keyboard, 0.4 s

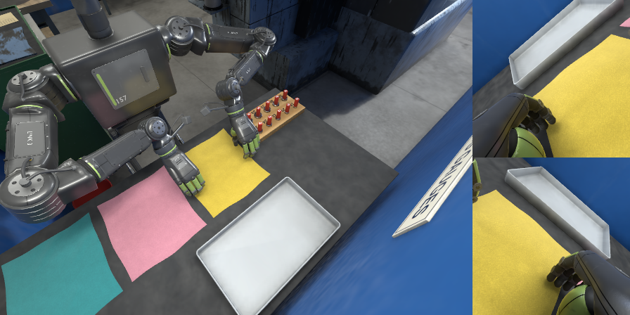R -155 677 365, 2 100 3, 71 0 -71, 52, tips 15 13 124, 21 80 125, 4 80 125, -12 81 122, -27 83 109. L 9 676 493, -3 100 -3, -57 0 82, 52, tips 15 -13 124, 21 -80 125, 4 -80 125, -13 -81 122, -27 -83 109. Base. Camera 705, -1 83 56, 100 1 0

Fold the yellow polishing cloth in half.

R> d4 f7 L> a3 f8 s3
